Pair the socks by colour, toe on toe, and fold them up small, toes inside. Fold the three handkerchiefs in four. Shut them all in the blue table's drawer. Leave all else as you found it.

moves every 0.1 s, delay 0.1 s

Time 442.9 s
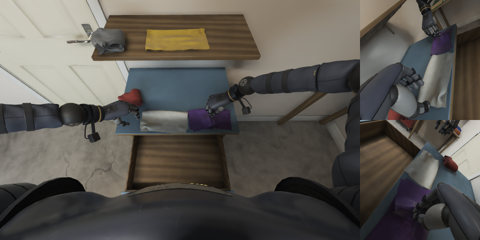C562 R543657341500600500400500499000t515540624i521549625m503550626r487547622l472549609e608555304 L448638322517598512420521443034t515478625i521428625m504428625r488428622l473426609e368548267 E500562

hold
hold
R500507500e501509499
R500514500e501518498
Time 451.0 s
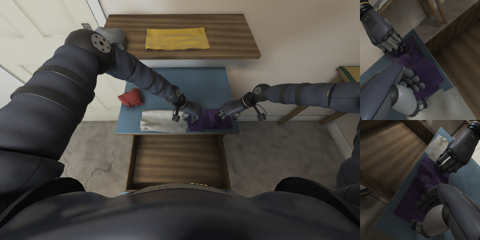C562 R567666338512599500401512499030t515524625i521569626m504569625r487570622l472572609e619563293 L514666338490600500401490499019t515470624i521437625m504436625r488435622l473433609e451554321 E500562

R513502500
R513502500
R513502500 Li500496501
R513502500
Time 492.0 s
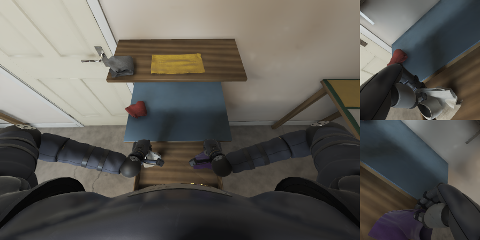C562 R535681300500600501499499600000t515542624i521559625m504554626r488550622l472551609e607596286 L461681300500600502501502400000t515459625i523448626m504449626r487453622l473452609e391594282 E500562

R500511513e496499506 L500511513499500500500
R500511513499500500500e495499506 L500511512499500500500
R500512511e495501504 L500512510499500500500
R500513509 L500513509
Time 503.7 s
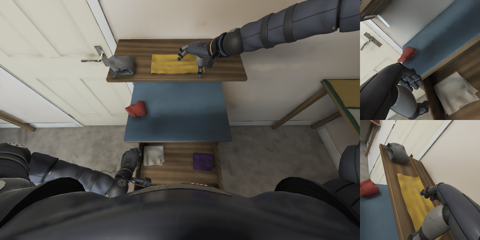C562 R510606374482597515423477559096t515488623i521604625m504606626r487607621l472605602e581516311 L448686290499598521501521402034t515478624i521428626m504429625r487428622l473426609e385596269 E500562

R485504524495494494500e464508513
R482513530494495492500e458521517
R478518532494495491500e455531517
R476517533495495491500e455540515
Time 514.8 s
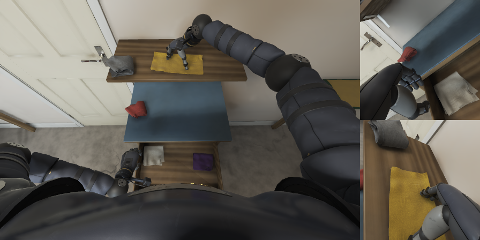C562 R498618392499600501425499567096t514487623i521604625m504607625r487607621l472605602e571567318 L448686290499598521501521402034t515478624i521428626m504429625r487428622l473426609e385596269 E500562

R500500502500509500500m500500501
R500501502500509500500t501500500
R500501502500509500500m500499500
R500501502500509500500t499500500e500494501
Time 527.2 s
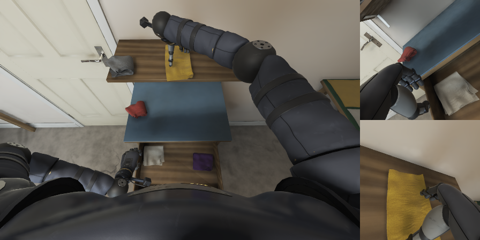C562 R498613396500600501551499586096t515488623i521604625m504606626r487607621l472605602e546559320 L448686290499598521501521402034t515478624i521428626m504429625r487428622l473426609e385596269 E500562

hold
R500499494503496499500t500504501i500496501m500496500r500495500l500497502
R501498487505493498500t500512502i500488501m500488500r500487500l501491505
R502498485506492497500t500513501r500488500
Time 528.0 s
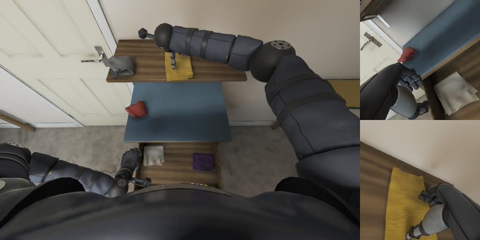C562 R498612388504599514535485593069t515505626i521588626m504588626r487587621l473590609e561560320 L448686290499598521501521402034t515478624i521428626m504429625r487428622l473426609e385596269 E500562

R501498486506492497500t499506499i500496500m500495500r500495500l500494500
R501498486506491498500t500508500i500497500m500496500l500496500
R501499486507491498500t500501500i500498500e516496499
R502503485507492498500t500504500i500494499m500496499
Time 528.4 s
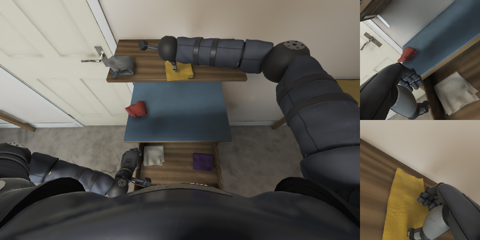C562 R499611383505597525522474594055t515510625i521581626m504580626r487580621l473582609e568559320 L448686290499598521501521402034t515478624i521428626m504429625r487428622l473426609e385596269 E500562

R502507483507492499500i500499500m500499500
R502509482508491500500
R502510482508491499500t500503500i500501500
R503510482508492499500t500501500i500501500m500501500
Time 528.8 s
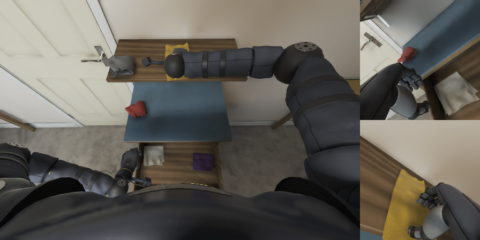C562 R499614375502592538507461592049t515514625i521579626m504579626r487580621l473582609e575561319 L448686290499598521501521402034t515478624i521428626m504429625r487428622l473426609e385596269 E500562

R503510482507492500500
R503512482507491499500t499495500e512505496
R502511485507492499500e509503497
R501505491505495500500t500499500e506502498
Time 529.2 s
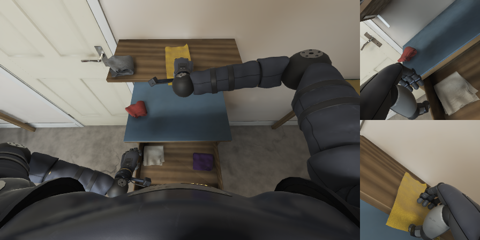C562 R500618368498588548497452588050t515514624i521579626m504580626r487580621l473582609e580564317 L448686290499598521501521402034t515478624i521428626m504429625r487428622l473426609e385596269 E500562

Re503501499
R500500500
hold
R500500499
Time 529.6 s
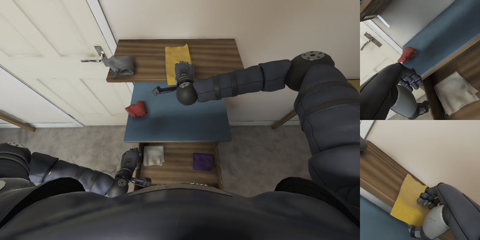C562 R500619367497586550495450586051t515514625i521579626m504580626r487580621l473582609e580564317 L448686290499598521501521402034t515478624i521428626m504429625r487428622l473426609e385596269 E500562

R500500495502500500500
R501501491504500500500
R500504490509500500500
R500507491514500501500
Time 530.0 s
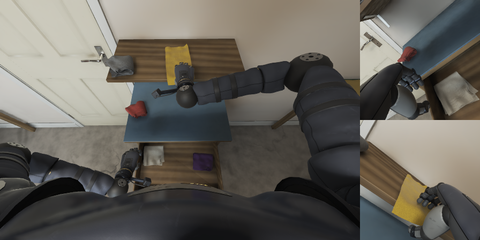C562 R501619364497583556495444582051t515514625i521579626m504580626r487580621l473582609e580567316 L448686290499598521501521402034t515478624i521428626m504429625r487428622l473426609e385596269 E500562

R500510493515500501500
R500511497513500501500
R500510499508500501500e493509499
R500508499
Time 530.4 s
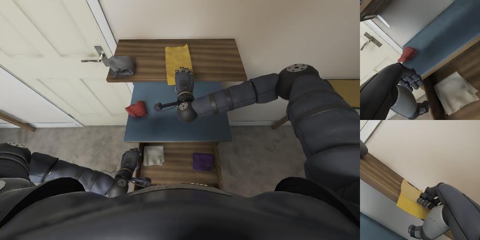C562 R500623363495572570496430571051t515514625i521579626m504580626r487580621l473582609e577573315 L448686290499598521501521402034t515478624i521428626m504429625r487428622l473426609e385596269 E500562

hold
R500501498
R500500497
R500501496
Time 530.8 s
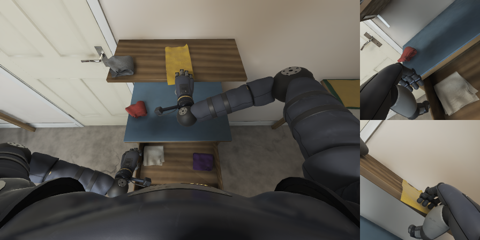C562 R500624362495571571496429571051t515514625i521580626m504580626r487580621l473582609e577574315 L448686290499598521501521402034t515478624i521428626m504429625r487428622l473426609e385596269 E500562

hold
R500500498
hold
Ri500499500m500499500
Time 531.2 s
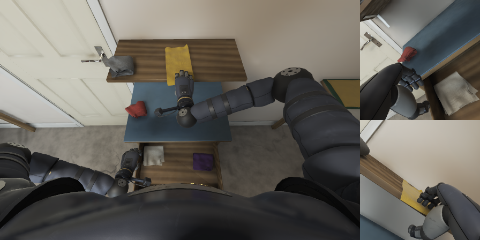C562 R500624361495571570496429571051t515514625i521580626m504580626r487580621l473582609e577574315 L448686290499598521501521402034t515478624i521428626m504429625r487428622l473426609e385596269 E500562

Rt500504500i500495500m500495500r500496500l500495500
R501499501t500505500m500494500r500495500
R500498502t500505500i500495500r500495500l500495500
R500498502t500505500i500494500m500494500r500495500l500495500
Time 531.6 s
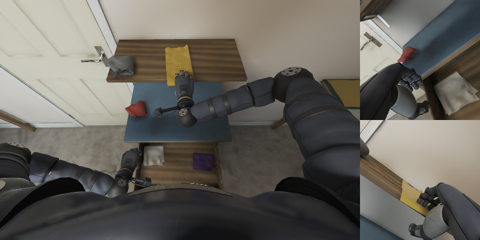C562 R500624362495571571496429571044t515518625i521577626m504577626r487575622l473577609e577574315 L448686290499598521501521402034t515478624i521428626m504429625r487428622l473426609e385596269 E500562

R500498502t500504500i500494500m500494500r500495500l500495500
R500498502t500504500i500494500m500494500r500495500l500495500
R500498502t500504500i500493500m500493499r500495500l500495500
R500498502t500505500i500493500m500493499r500495500l500495500
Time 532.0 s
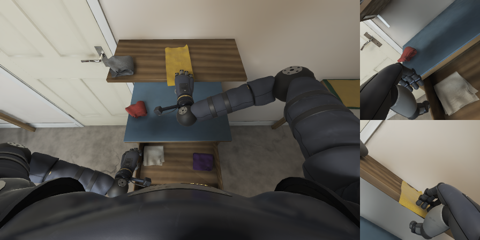C562 R500623362495571570496429571033t515523625i521571626m504571626r487569622l472571609e577573315 L448686290499598521501521402034t515478624i521428626m504429625r487428622l473426609e385596269 E500562

R500498501t500505500i500493499m500493499r500495500l500495500
R500498501t500505499i500492499m500494499r500495500l500495500
R500498501t500505500i500492500m500494500r500495500l500495500
R500498501t500504500i500494500m500494500r500495500l500495500
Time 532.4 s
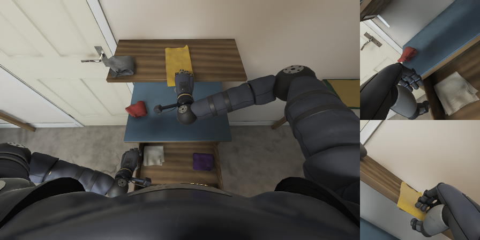C562 R500621363495571571496429571019t516529624i521563626m504564626r487562622l472563609e578573315 L448686290499598521501521402034t515478624i521428626m504429625r487428622l473426609e385596269 E500562

R500498501t500504500i500493499m500494500r500495500l500495500
R500499501t499505500i500491499m500494499r500495500l500495500
R500499501m500493499r500495500l500495500
R500499501t500504500i500493499m501493499r500495500l500495500
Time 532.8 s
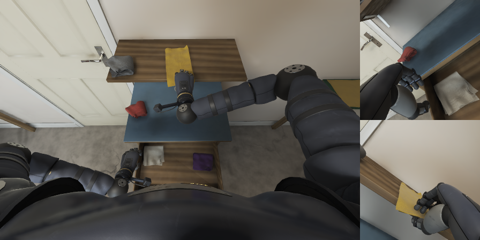C562 R500620364495571571496429571009t515534625i521557626m503559626r487556622l472558609e578572316 L448686290499598521501521402034t515478624i521428626m504429625r487428622l473426609e385596269 E500562

R500499501t500505500i500492499m501494500r500495500l500495500
R500499501t500505500m500494499r500495500l500495500
R500499501t500506500i500493499m500493499r500494500l501495500
Rt500508499i499493498m500493499l501496500
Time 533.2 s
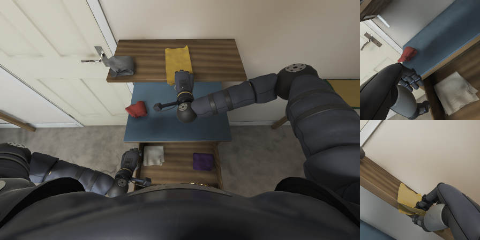C562 R500619364495571571496429571002t515536625i522553626m504554626r487550622l472552609e578572316 L448686290499598521501521402034t515478624i521428626m504429625r487428622l473426609e385596269 E500562

Rt500509499m500493499
R500501500t501509497m500497498
Rt502515495i499493497m501495497
Rt502520493i499490496m501493496
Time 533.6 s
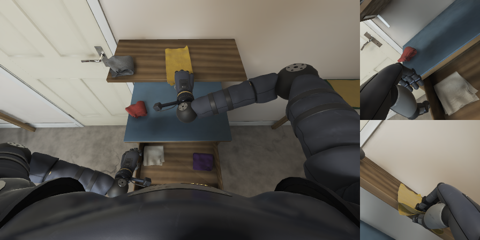C562 R500619364495571571496429571000t514536626i521550626m504553626r487548622l473549609e578572316 L448686290499598521501521402034t515478624i521428626m504429625r487428622l473426609e385596269 E500562

Rt503522493i499489496
hold
hold
hold
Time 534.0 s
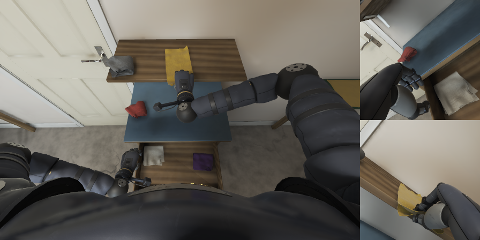C562 R500619364495571571496429571000t514537626i522549625m504553626r487548622l473549609e578572316 L448686290499598521501521402034t515478624i521428626m504429625r487428622l473426609e385596269 E500562

R500494497 L497498507501500500500t500504500i500496500m500496500r500496500l500495500
R500486494499500500500e502491502 L494496514503500500500t500513500i500488500m500487500r500487500l500487500
R500481493498500500500e502487503 L493494517503500500500t500520500i500480499m500480500r500480500l500484500
R500480492t502520493e503488502 L493494517503500500500t500519500i500482500m500482500r500483500l500486499
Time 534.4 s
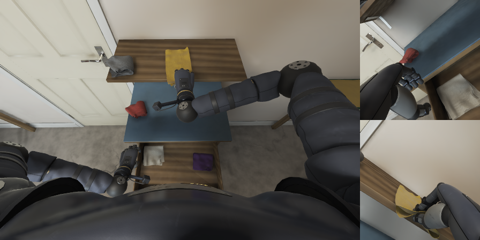C562 R500614362495572569496430572000t514538626i522548625m504552626r487548622l473549609e579568316 L446684294499597524501524403057t515489625i521417626m504417625r487416622l472414609e383594269 E500562

R500481492499500500500e504490501 L493494517503500500500r500489500
R500481492498500500500e502490501 L493494517503500500500t500505500i500496500l500495498
R500483491e502492501 L494494516503500500500
R500486490498499499500e503491501 L494495516503500500500
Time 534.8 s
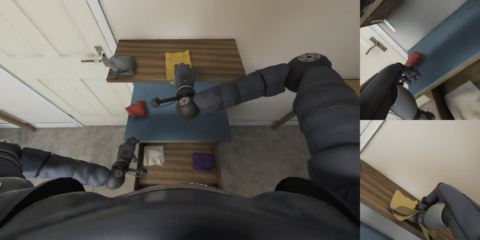C562 R500607358495573568496432573000t514538626i522548625m504552626r487547622l473549609e580564317 L443682302499596528501528404080t515501624i521406626m504406625r487405622l472405607e382591270 E500562

R500487489498499499500 L493495517503500500500
R500487488498499500500 L493494517503500500500
R500487488497499500500 L493494516504500500500e498494504
R500486489497499500500 L494495517504500500500
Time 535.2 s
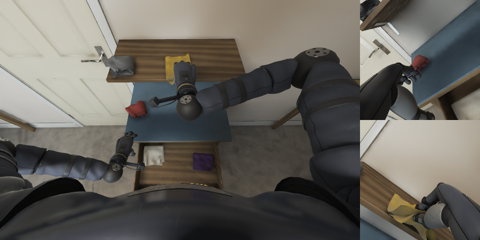C562 R500601353495576565494435576000t514538626i522548625m504552626r487547622l473549609e582561317 L440679310499595533501533405080t515501625i521406626m504406625r487405622l472404607e380588271 E500562

R500487490498499500500 L495497520503500500500
R501489489498499500500 L496499523503500500500
R501494487497498499500e502494500 L496501524503500500500
R500500485496498499500e501495501 L497501523503500500500
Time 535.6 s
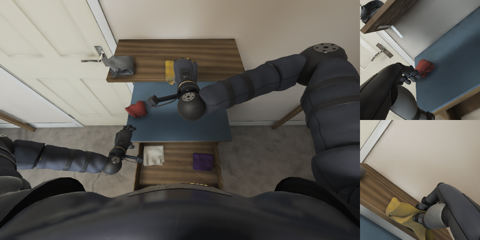C562 R500596347494578562492438578000t514538626i522548625m504552626r487547622l473549609e583558317 L438679319499593537501537407080t515501625i521406626m504406625r487405622l472404607e381587273 E500562

R500503483495498500500 L497501523504500500500
R500503483495498500500 L497501524504500500500e505500508
R501503484495498499500 L497501524503500500500e506499509
R500505484496498499500 L497501524503500500500e505500508
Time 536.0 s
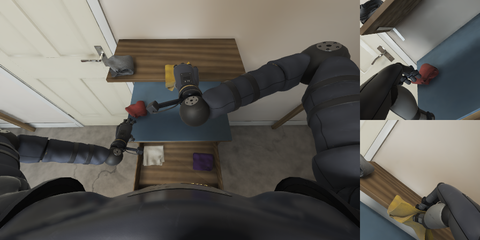C562 R500598340493583556489444582000t514538626i522548625m504552626r487547622l473549609e583558317 L436679330500591542501542409080t515501625i521406626m504406625r487405622l472404607e383587276 E500562

R500510485496498500500 L497501524503500500500e505501507
R500514486496499500500 L497501523503500500500e505502506
R500516488496500499500 L496500523504500500500e506502506
R499517487496500499500 L497500523504500500500e507502508
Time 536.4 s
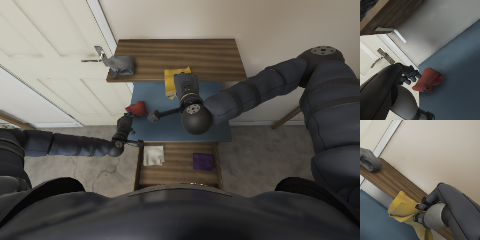C562 R500603334492586551487449585000t514538626i522548625m504552626r487547622l473549609e582562317 L435679340500589546500546411080t515501625i521406626m504406625r487405622l472404607e385588279 E500562

R500517488497500500500 L497501524503500500500
R500517487497500500500 L497501522503500500500
R500516487497500499500 L498500514
R500517487496500499500
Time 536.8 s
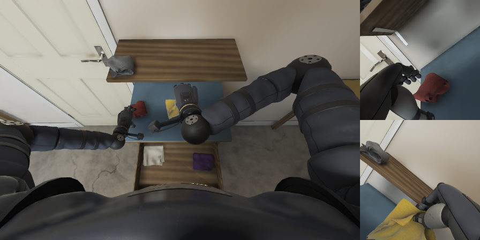C562 R500611328493588547487453587000t514538626i522548625m504552626r487547622l473549609e580568316 L434680349500587550501550413080t515501625i521406626m504406625r487405622l472404607e387589282 E500562

R499518487496500499500
R499519486496501499500e495511500
R500519486495501500500e494511498
R500519487495500500500e495513496
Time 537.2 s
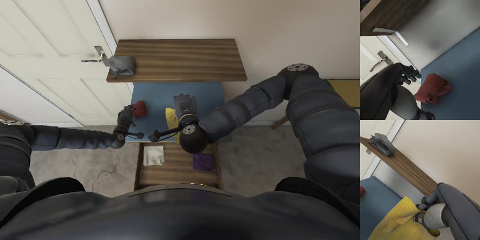C562 R500619322494591541487459590000t514538626i522548625m504552626r487547622l473549609e578573315 L434680349500587550501550413080t515501625i521406626m504406625r487405622l472404607e388589282 E500562

R500520487495500499500e495514496
R499520486495501499500e494514497
R499519486496501499500e494514496
R499519486496500499500e495514495
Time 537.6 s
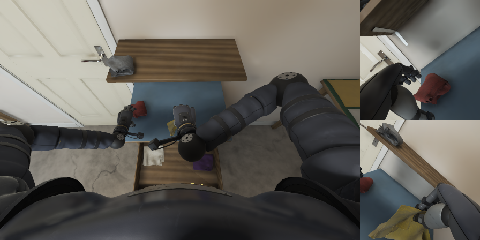C562 R500628316496594535488465593000t514538625i522548625m504551626r487547622l473549609e575579314 L434680349500587550501550413080t515501625i521406626m504406625r487405622l472404607e388589282 E500562

R500520484495501500500e495514495
R500520483495502500500
R500519482495502499500
R499519482495501499500
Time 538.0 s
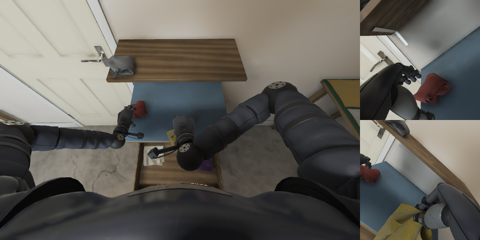C562 R500637308497596528489472595000t514538625i522548625m504551626r487547622l473549609e573586311 L434680349500587550501550413080t515501625i521406626m504406625r487405622l472404607e388589282 E500562

R499519482496501500500
R499520482496502500500
R500520482495502499500
R500519483495502499500e500523485
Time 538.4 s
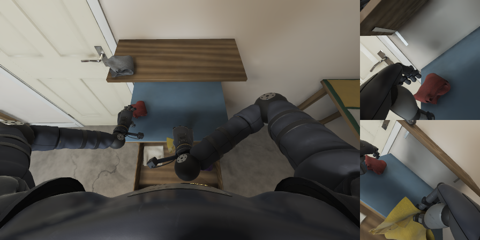C562 R499647299499598520492480598000t513539625i522548625m504551626r487547622l473549609e571594307 L434680349500587550501550413080t515501625i521406626m504406625r487405622l472404607e388589282 E500562

R500516484496502500500e501521485
R500514486e499516488
R500512488498501500500e500515487
R500512488497502500500e503518484
